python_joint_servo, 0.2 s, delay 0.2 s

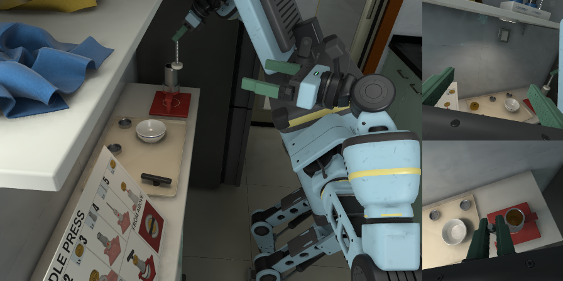R joints 152 64 -85 115 -94 94 56, 507 -329 325, 62 -6 -79, -11 -99 0, 11. L joints 67 92 46 141 -72 67 43, 274 264 490, 89 -45 -7, -46 -89 -5, 110. Torso joints 384. Base. Camera 374 886 789, -2 -79 -61, -100 -3 7
right.servo_j([2.648, 1.112, -1.489, 2.010, -1.644, 1.639, 0.982])
right.gripper.move(0.011)
left.servo_j([1.163, 1.610, 0.810, 2.458, -1.264, 1.170, 0.759])
left.gripper.move(0.110)
torso.move(0.384)
base.move(0.000, 0.000, 0.000)

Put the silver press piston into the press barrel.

right.servo_j([2.667, 1.178, -1.526, 1.974, -1.680, 1.647, 0.931])
right.gripper.move(0.000)
left.servo_j([1.163, 1.607, 0.810, 2.459, -1.265, 1.172, 0.759])
